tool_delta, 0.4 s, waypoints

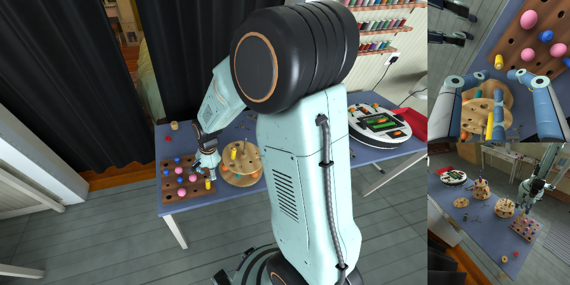R -21 608 386, 0 100 0, -35 0 94, 35, tips 0 -26 146, 22 13 146, -23 13 147. Base. Camera 745, 0 74 67, 100 0 0

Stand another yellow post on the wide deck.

R508496563500500500500t500500500i500500500m500500500 B500500500
